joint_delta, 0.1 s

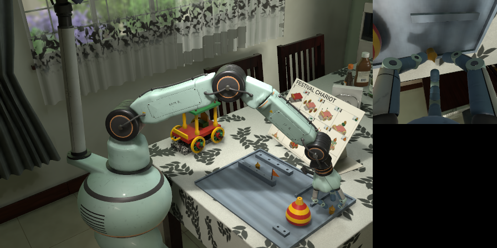R joints 66 60 70 22 32 -33, 276 -635 54, 20 -22 -96, 63 -72 30, 31, tips 0 -23 146, 20 12 147, -20 12 147. Torso joints 286. Base. Camera -853 -871 961, 71 53 -47, 57 -82 -6

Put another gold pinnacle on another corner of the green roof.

R498517495508487493499t500500500i500500500m500500500
